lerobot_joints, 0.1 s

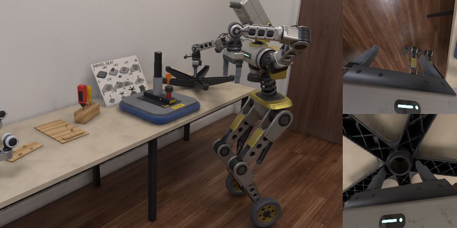R joints 93 106 -119 55 -75 69 -31, 125 -742 767, 0 0 -100, -40 -92 0, 82. L joints -13 127 24 95 126 -93 18, 388 382 1086, 0 0 -100, 0 -100 0, 110. Torso joints 337. Base. Camera 1103 1780 1528, -28 -88 -38, -96 29 2
{"right_j1.pos": 93.0, "right_j2.pos": 106.5, "right_j3.pos": -119.0, "right_j4.pos": 55.0, "right_j5.pos": -75.0, "right_j6.pos": 68.6, "right_j7.pos": -30.6, "right_grip.pos": 74, "left_j1.pos": -13.2, "left_j2.pos": 126.7, "left_j3.pos": 24.1, "left_j4.pos": 94.8, "left_j5.pos": 126.1, "left_j6.pos": -93.4, "left_j7.pos": 18.2, "left_grip.pos": 100, "t1.pos": 336.7, "forward.pos": 0.0, "left.pos": 0.0, "turn_left.pos": 0.0}

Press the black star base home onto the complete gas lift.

{"right_j1.pos": 94.0, "right_j2.pos": 105.3, "right_j3.pos": -123.4, "right_j4.pos": 53.7, "right_j5.pos": -72.2, "right_j6.pos": 65.9, "right_j7.pos": -31.6, "right_grip.pos": 74, "left_j1.pos": -13.2, "left_j2.pos": 126.7, "left_j3.pos": 24.1, "left_j4.pos": 94.8, "left_j5.pos": 126.1, "left_j6.pos": -93.4, "left_j7.pos": 18.2, "left_grip.pos": 100, "t1.pos": 336.8, "forward.pos": 0.0, "left.pos": 0.0, "turn_left.pos": 0.0}
